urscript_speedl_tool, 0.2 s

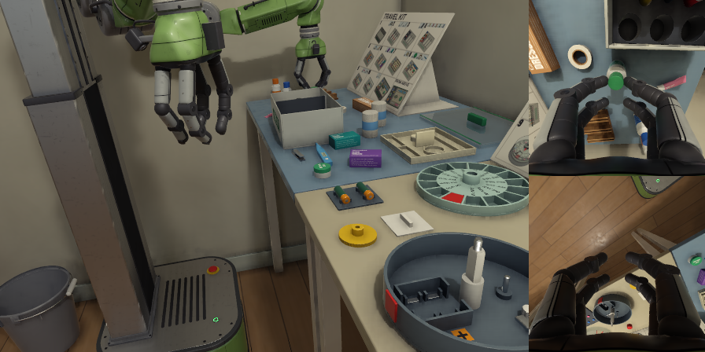R -103 150 508, 0 100 0, 41 0 91, 24, tips 18 -20 147, 18 20 147, -18 20 147, -18 -19 146. L 127 262 1238, 0 100 0, -100 1 -8, 20, tips 18 16 147, 18 -20 146, -18 -20 146, -18 18 146. Base. Camera 1147, -4 41 91, 99 11 0

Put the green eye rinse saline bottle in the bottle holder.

speedl(in_tool([0.000, 0.000, 0.000, 0.00, 0.00, 0.00]), a=5) # right
rq_move(205) # right
set_thumb([0.000, 0.000, 0.000]) # right
set_index([0.000, 0.000, 0.000]) # right
set_middle([0.000, 0.000, 0.000]) # right
set_ring([0.000, 0.000, 0.000]) # right
speedl(in_tool([0.000, 0.000, 0.000, 0.00, 0.00, 0.00]), a=5) # left
rq_move(212) # left
set_thumb([0.000, 0.018, 0.001]) # left
set_index([0.000, -0.018, 0.001]) # left
set_middle([0.000, 0.008, 0.003]) # left
set_ring([0.000, -0.011, 0.000]) # left
set_base([0.000, 0.000, 0.00])
